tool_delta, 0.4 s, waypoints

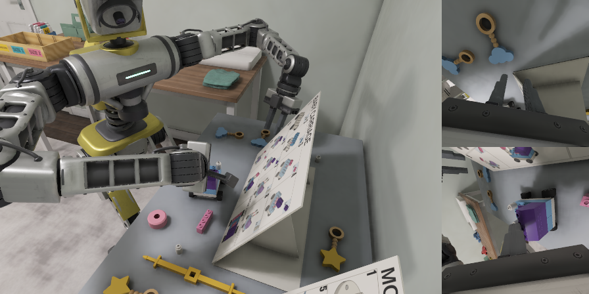R -40 459 520, 13 64 75, -11 76 -64, 0. L 172 485 738, -26 94 -22, 62 -1 -79, 30. Base. Camera 574, 0 61 80, 100 0 0

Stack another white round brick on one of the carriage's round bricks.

R500500501500500500500 L584557495499507495500 B500500500
